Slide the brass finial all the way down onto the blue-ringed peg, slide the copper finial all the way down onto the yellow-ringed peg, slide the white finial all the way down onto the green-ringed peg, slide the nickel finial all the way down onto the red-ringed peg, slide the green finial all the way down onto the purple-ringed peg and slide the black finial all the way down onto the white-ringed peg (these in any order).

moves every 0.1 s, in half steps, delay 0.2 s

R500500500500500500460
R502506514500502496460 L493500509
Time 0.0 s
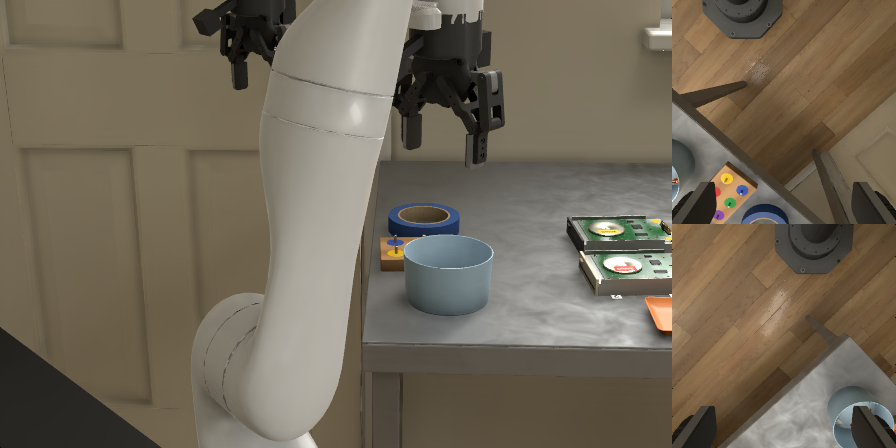C520 R526586532500600500436500577085e505498456 L473591619500600500436500576085e396502602

R504516537501506490460 L479500526
R505528561504512484500 L464500544
R507536577505516476500 L455500553
R507542588507516475460 L448500560
R507544594509516473460 L446500564
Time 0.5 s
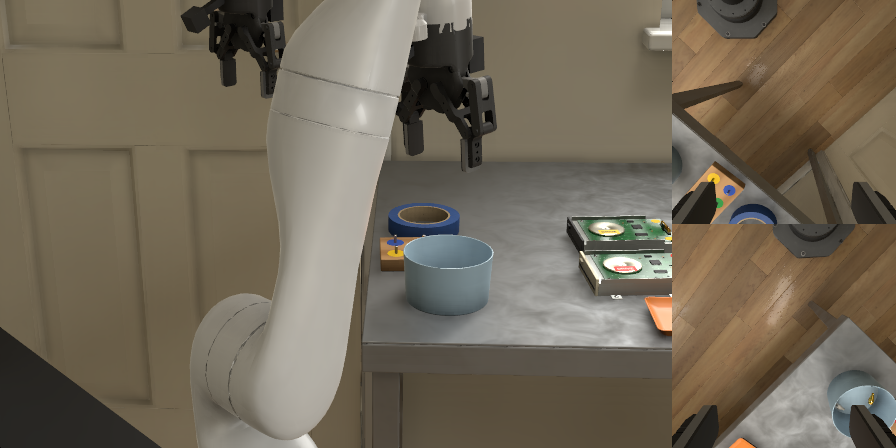C520 R527591541509600501441504581078e507499462 L467591626500600500436500577085e393501602

R509544594509516473463 L450500560
R507546595511516473500 L455500553
R509548594512516471500 L465500542
R507548595514516471500 L476500529
R507548594513514473500 L486500516
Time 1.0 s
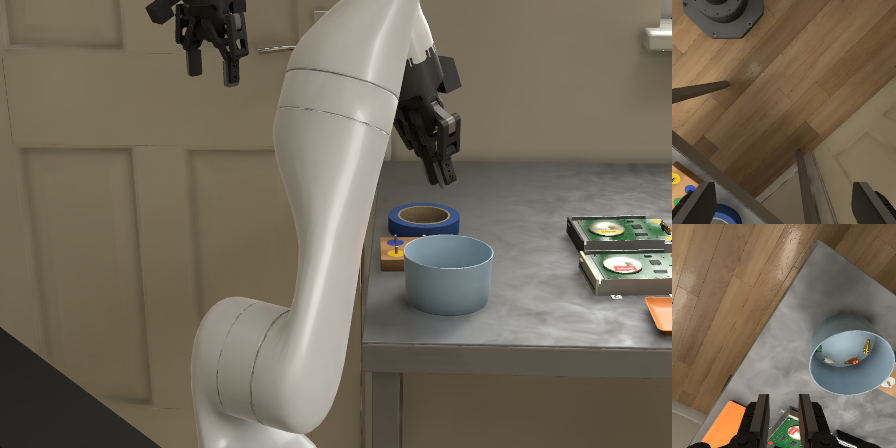C520 R529603567533594505457510590020e508507484 L453591642500600500436501577085e386501603

R507550592513514473500
R507552592515514474500
R507552590517514474500 L500500500
R508552580515512474500
R504552569513510477500
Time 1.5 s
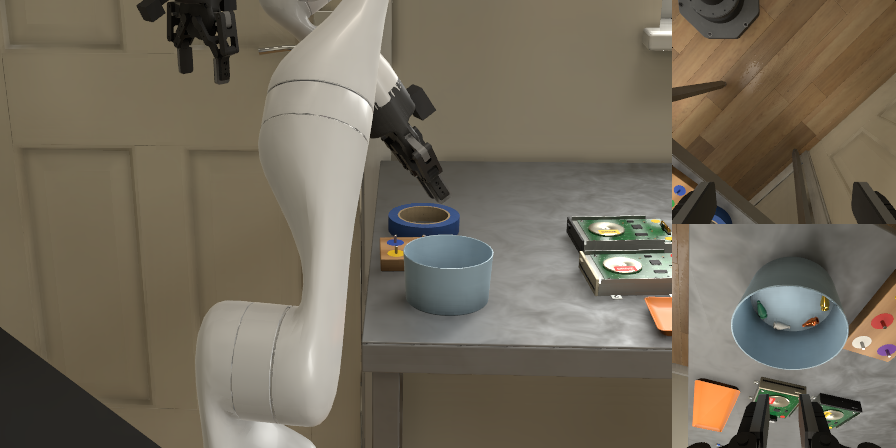C520 R531617593555583509474507596020e499521510 L451591645500600500436500576085e384501604

R504544551512508481500
R505534529510504487500
R502520514507502493500
R501508506
hold
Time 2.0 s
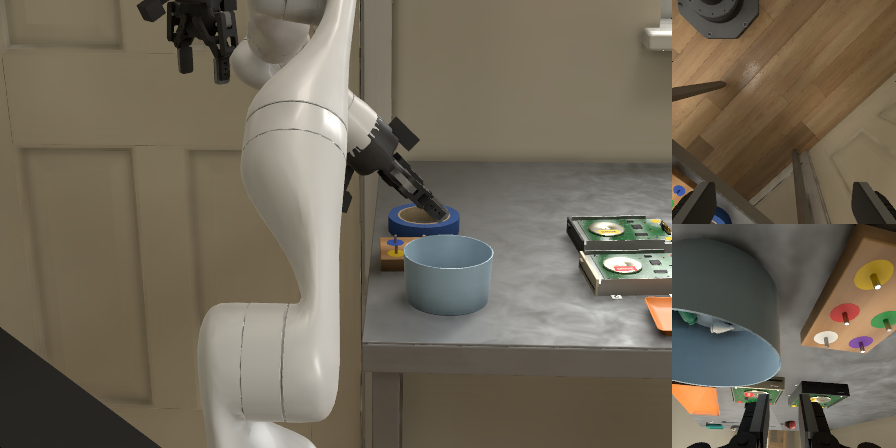C520 R532629607569572512482501598020e489537527 L451591645500600500436500576085e384501604

hold
R501512492
R502524486
R503532488
R501532494
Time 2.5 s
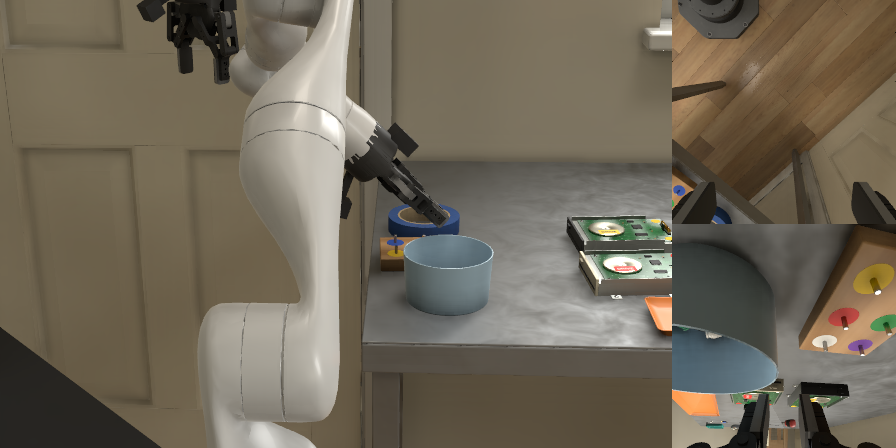C520 R532631606569571512482500598020e488538527 L451591645500600500436500576085e384501604

R500526496
R500518498
R500508500
hold
hold
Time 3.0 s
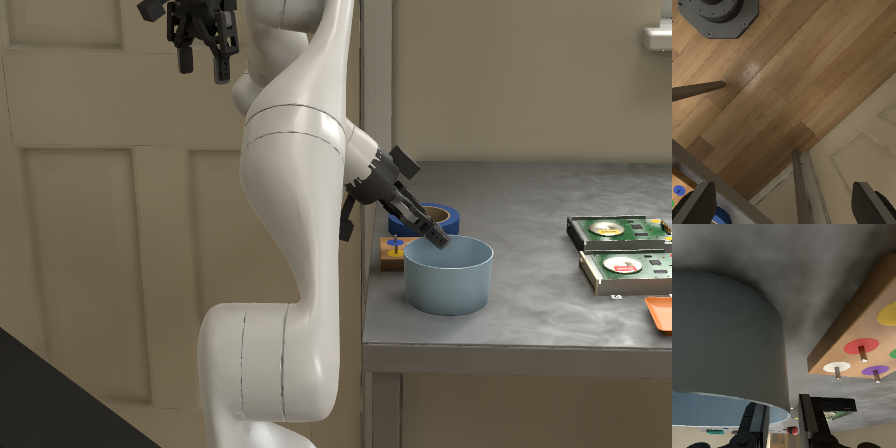C520 R533638605569571512483500598020e488540529 L451591645500600500436500576085e384501604

R500498502500500500480
hold
hold
hold
hold
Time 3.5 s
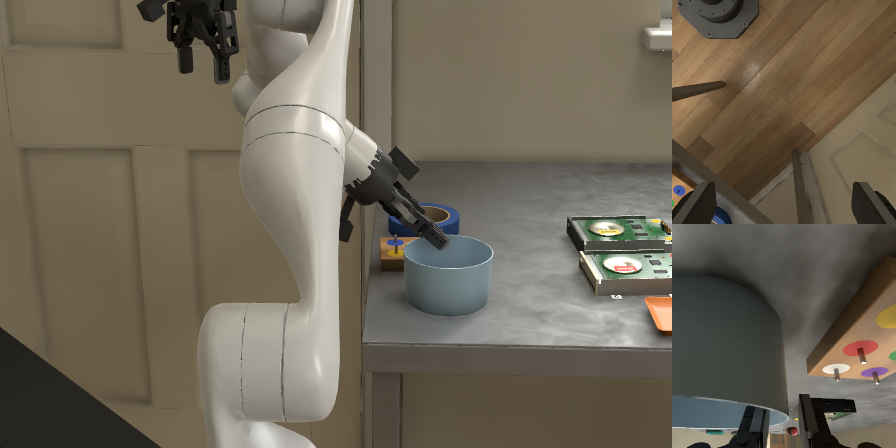C520 R532638605569571512483500598020e488540529 L451591645500600500436500576085e384501604

hold
hold
hold
hold
hold
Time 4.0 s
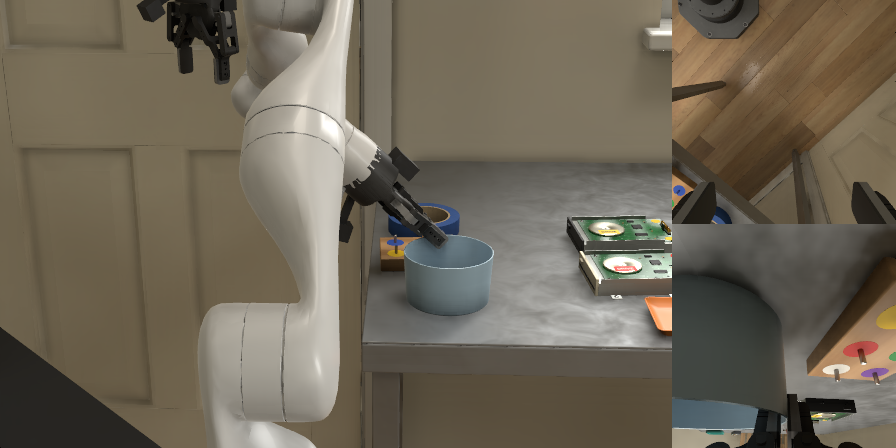C520 R532638605569571512483500598004e488540529 L451591645500600500436500576085e384501604

R500492500
R502484500500502502500
R507478505501508512500
R513480510503516525500
R521480511505522529500
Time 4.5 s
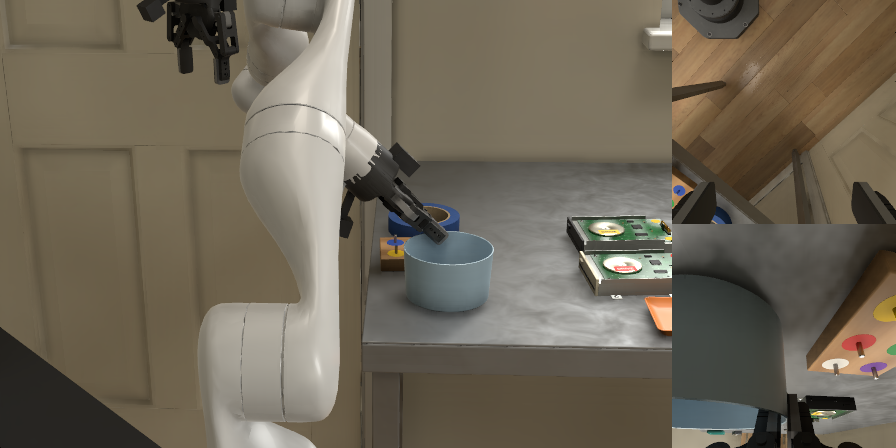C520 R532636605568572512484499599004e489539529 L451591645500600500436500576085e384501604

R523482511504522531500
R525486511506520531500
R529488508509520529500
R532488506509520529500
R534488506511520529500
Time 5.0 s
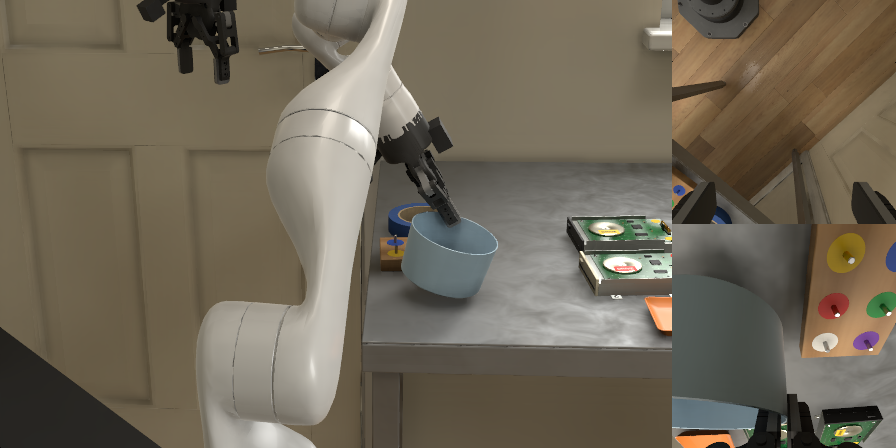C520 R538631608548588505504492600004e501542528 L451591645500600500436500576085e384501604

R536490504511522529500
R538494503511522528500
R538494501513520526500
R538494499515520526500
R541496497517520526500
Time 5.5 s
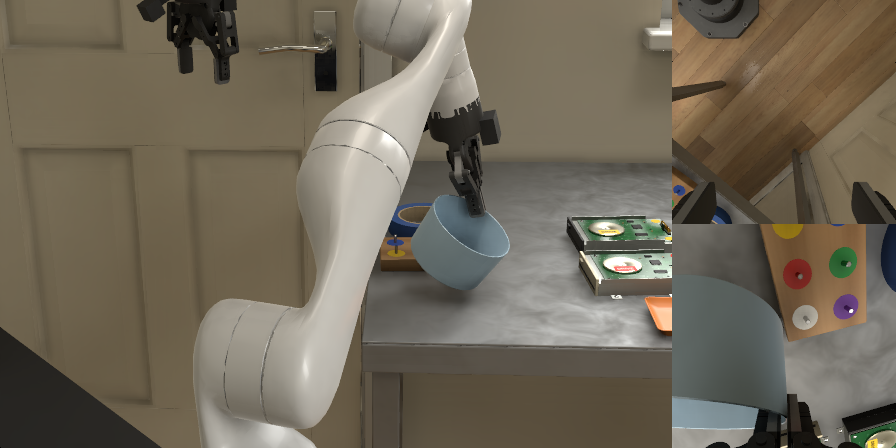C520 R548629609523597507527487595004e516547526 L451591645500600500436500576085e384501604

R541498495517520526500
R539498493519520524500
R537500492519520524500
R537500490519520523500
R538502486519520523500
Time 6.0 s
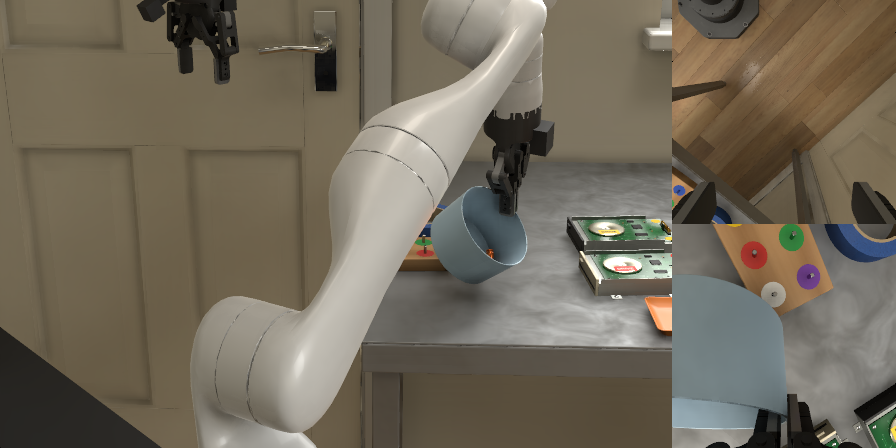C520 R559628608502598521549481585004e533547517 L451591645500600500436500576085e384501604

R534506484521520523500
R534508482524520521500
R530510482524520519500
R527510479524520519500
R523514477526520519500
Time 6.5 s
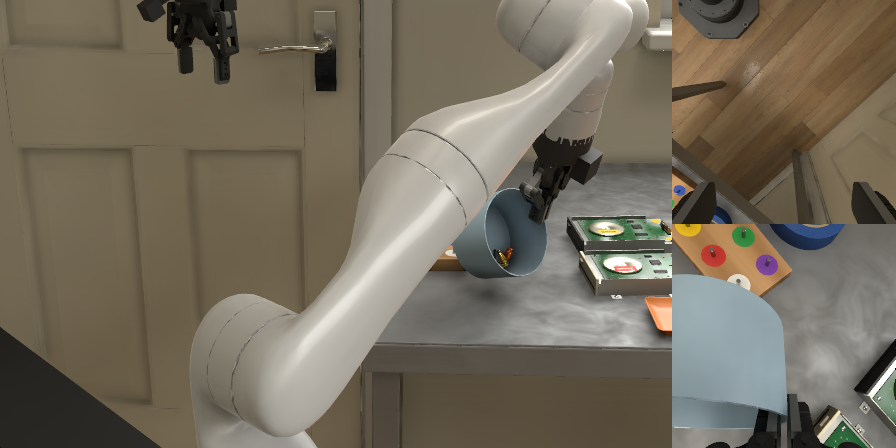C520 R569630604489591541569477569004e549545501 L451591645500600500436500576085e384501604

R521516476526520517500
R517518476526520515500
R513518475526518515500
R511518475526512515500
R509514479526504515500
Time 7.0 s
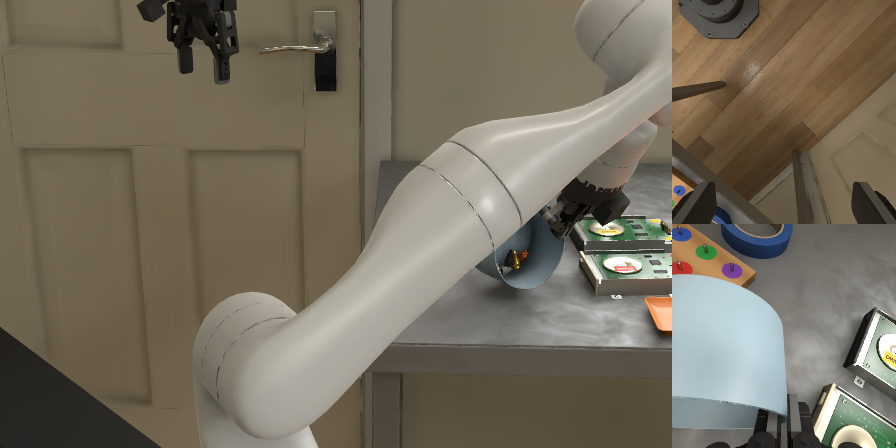C520 R575634598486576564584475548004e562544480 L451591645500600500436500576085e384501604

R504508484523500513500
R505504491519498508500
R502500498513498506500
R502502504507500505500
R501500508505500505500
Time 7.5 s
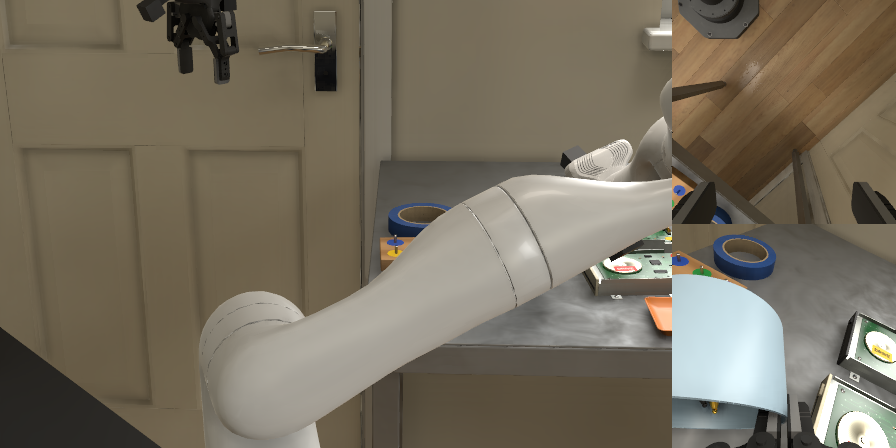C520 R577636594481559578588476540004e575557462 L451591645500600500436500576085e384501604

R503500508506500503500
R503502508506500503500
R501500510506500503500
R501500510506500503500
R501500510504500502500
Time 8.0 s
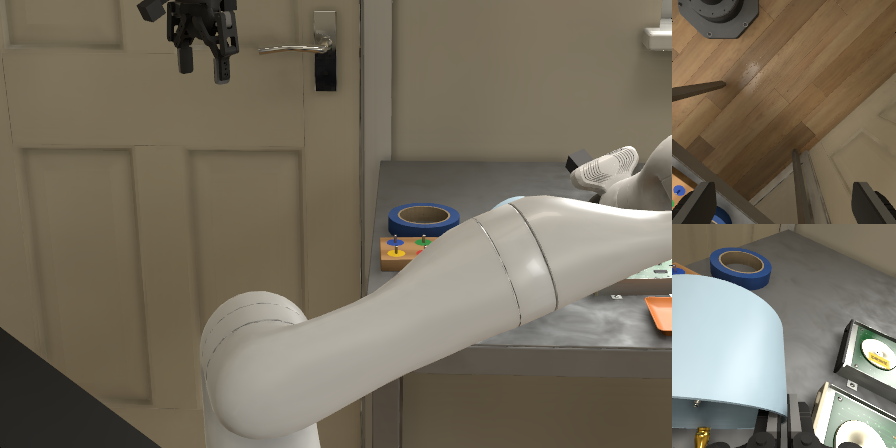C520 R578637596479554581589476539004e579564459 L451591645500600500436500576085e384501604

R501500510504500502500
R499500512504500502500
R501502510504500502500
R503500510504500502500
R501500510504500502500
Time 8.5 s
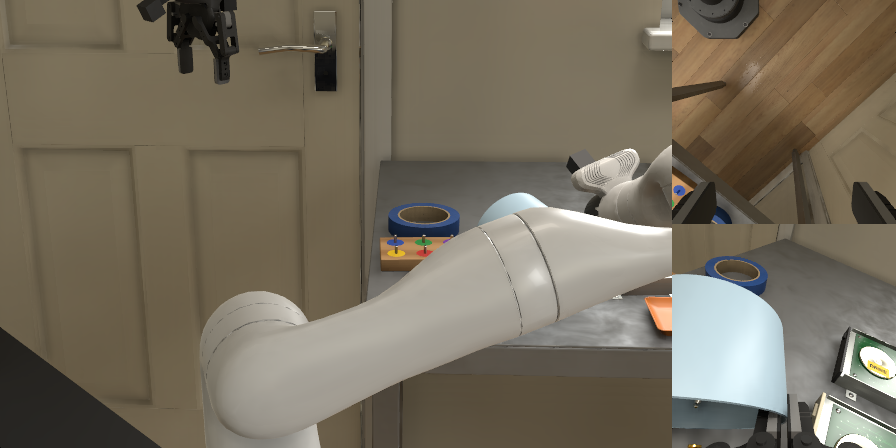C520 R578637599478551583589476538004e580569460 L451591645500600500436500576085e384501604

R499500510504500502500
R501500510
R503498510502500500500
R499500512504500502500
R499500512
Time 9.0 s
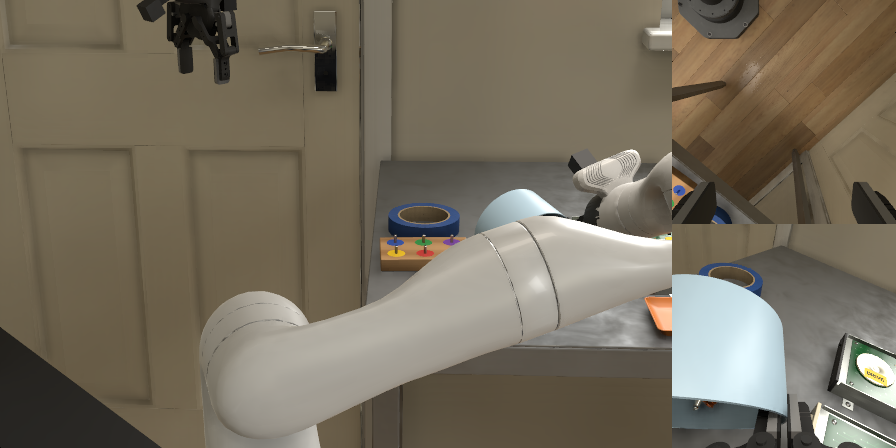C520 R578637602478548585590476537004e581573461 L451591645500600500436500576085e384501604

R501502510504500502500
R501500510
R501500510
R501498512502500500500
R501502510504500502500
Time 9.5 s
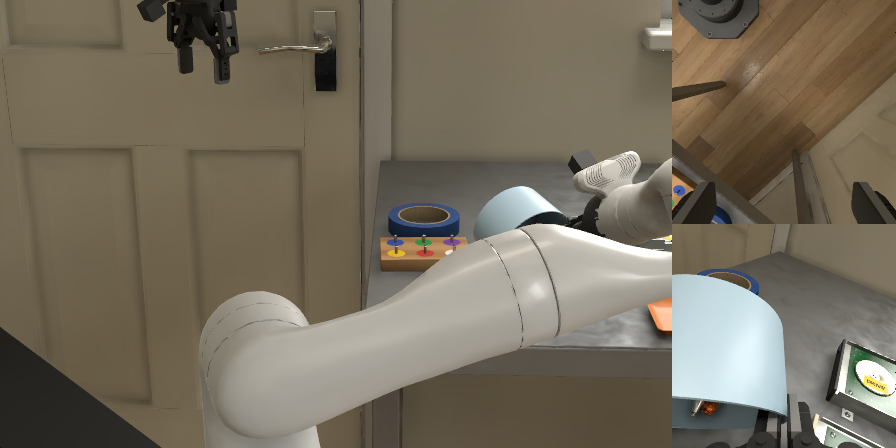C520 R578637605477546586590477537004e581576463 L451591645500600500436500576085e384501604

R503502508
R501500510504500502500
R501498512
R499502510502500500500
R501500510504500500500
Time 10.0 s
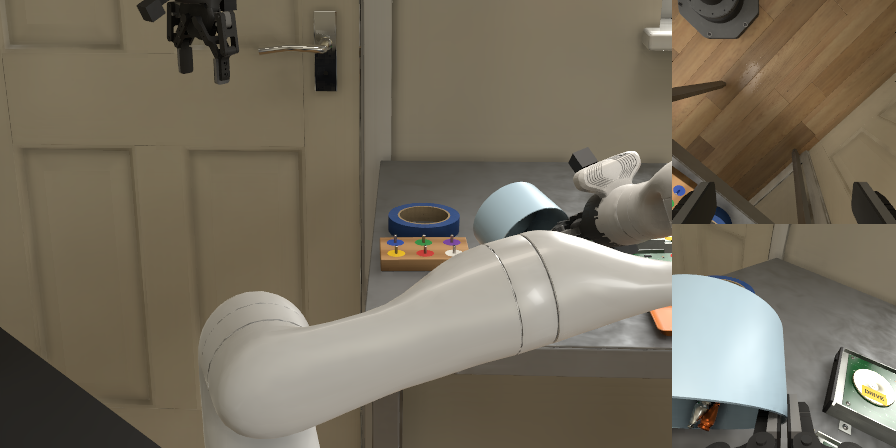C520 R579637608476543587590477536004e582579465 L451591645500600500436500576085e384501604

R503500510504500502500
R501502510504500502500
R501500510506500503500
R501502508507500505500
R503504506511500505500
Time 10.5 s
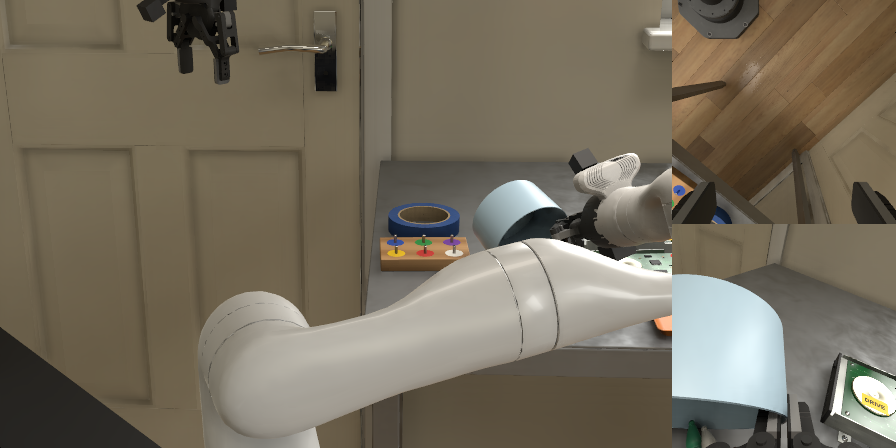C520 R579637611475540588591477536004e582583466 L451591645500600500436500576085e384501604

R505502505511502505500
R504502500
R500500500504500500500
hold
R500502500500500502500
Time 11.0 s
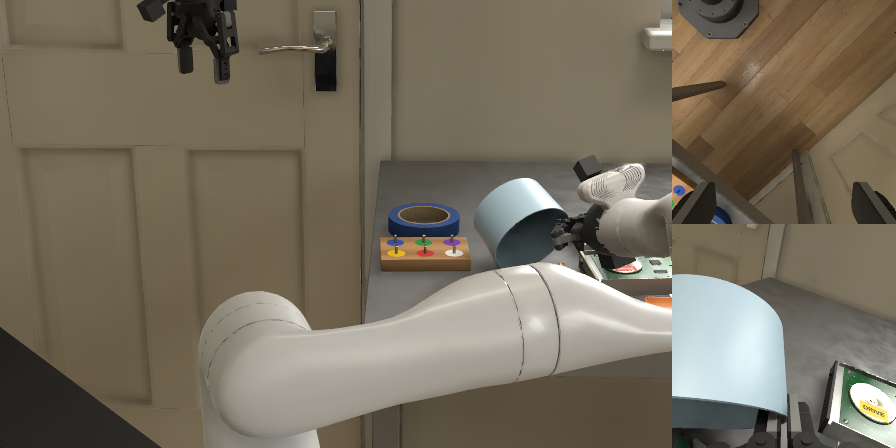C520 R580638613475532591592478533004e583593465 L451591645500600500436500576085e384501604

hold
hold
hold
hold
hold
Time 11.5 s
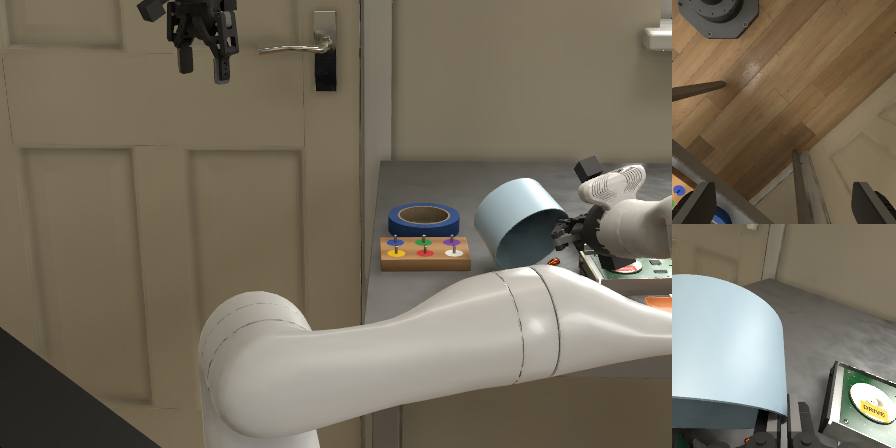C520 R580638613474532591592478533004e583593465 L451591645500600500436500576085e384501604

hold
hold
hold
hold
hold
